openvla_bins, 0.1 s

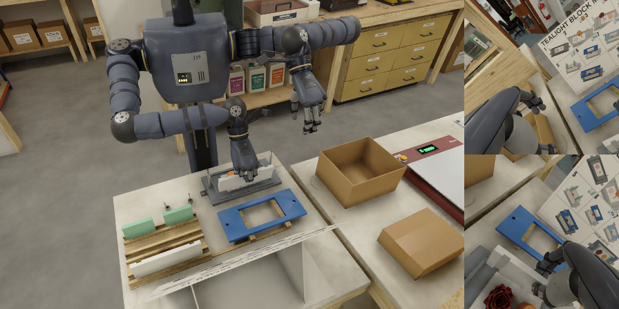R 48 63 943, -5 62 79, 36 74 -56, 7, tips 15 35 124, 23 57 125, 6 56 125, -10 42 56, -22 42 51. L 196 -91 823, 4 74 67, -37 -61 70, 57, tips 15 -11 124, 23 -82 125, 7 -83 125, -10 -40 65, -22 -39 60. Base. Camera 774, -4 -74 -67

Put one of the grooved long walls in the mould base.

129 131 130 128 127 126 0 128 128 128 128 128 128 128 128 128 128 128 128 128 128 128 128 128 128 128 128 128 150 128 128 128 128 128 128 128 128 128 128 128 128 128 128 128 128 128 128
